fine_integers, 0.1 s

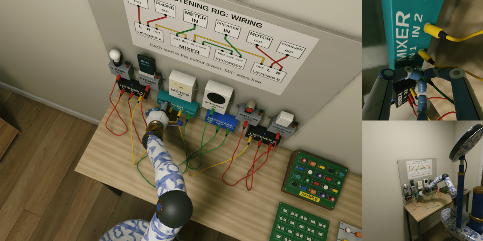R 662 177 110, 75 24 -62, -66 26 -70, 8, tips 0 -11 133, 11 5 134, -12 6 134. Base. Camera 199 -93 1282, 35 13 -93, 38 -92 1
66170,17717,10978,-14783,17270,-4236,825,0,-1092,13258,1141,494,13367,-1155,601,13369,0,0,0

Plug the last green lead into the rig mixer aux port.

65955,17743,10952,-14800,17249,-4226,0,0,-1090,13260,245,342,12859,-271,425,12848,-2,-1,0
